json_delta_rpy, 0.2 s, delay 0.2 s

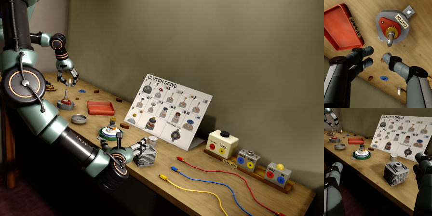R 406 -322 138, 49 87 -7, 87 -48 14, 126, tips 0 -75 146, 12 74 147, -12 74 147. L 350 363 139, 32 12 -94, -84 50 -22, 16, tips 0 17 145, 12 -16 147, -12 -16 147. Base. Camera 41 -1130 599, 49 81 -33, 87 -46 17

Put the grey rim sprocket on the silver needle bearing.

{"left": {"position": {"x": 12.2, "y": -0.1, "z": 7.4}, "rotation": {"roll": 3.1, "pitch": -3.5, "yaw": -2.1}}}
